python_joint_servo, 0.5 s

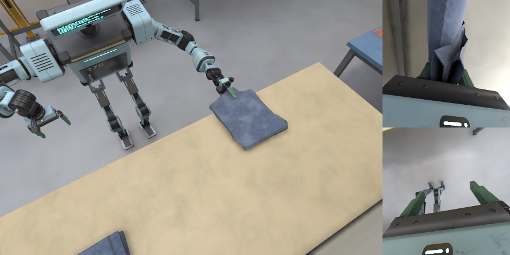R joints -28 107 74 124 107 -93 50, 401 -329 174, 0 6 -100, 2 -100 -6, 110. L joints 25 52 2 91 -105 1 -112, 592 541 13, 99 0 -10, 10 2 99, 48. Torso joints 354. Base. Camera 1186 -43 1058, -46 24 -86, 50 86 -3
right.servo_j([-0.494, 1.873, 1.286, 2.170, 1.868, -1.622, 0.877])
right.gripper.move(0.110)
left.servo_j([0.428, 0.902, 0.031, 1.582, -1.838, 0.024, -1.957])
left.gripper.move(0.048)
torso.move(0.354)
base.move(0.000, 0.000, 0.000)

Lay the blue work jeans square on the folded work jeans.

left.servo_j([0.424, 0.880, 0.065, 1.594, -1.855, 0.057, -1.961])
left.gripper.move(0.040)
